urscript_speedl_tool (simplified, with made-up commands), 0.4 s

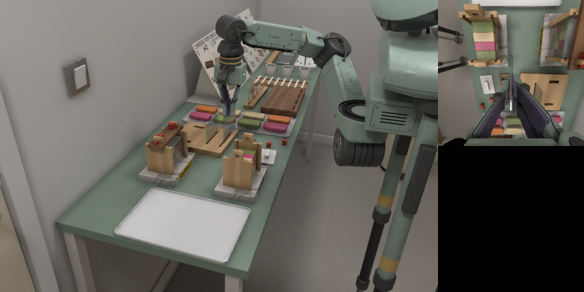R 33 491 1101, 0 100 1, -94 0 35, 4. Base. Camera 694, 0 49 87, 100 0 0

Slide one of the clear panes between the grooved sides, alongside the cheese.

speedl(in_tool([0.175, -0.084, -0.047, 0.01, -0.01, -0.05]), a=5)
rq_move(255)
set_base([0.000, 0.000, 0.000])
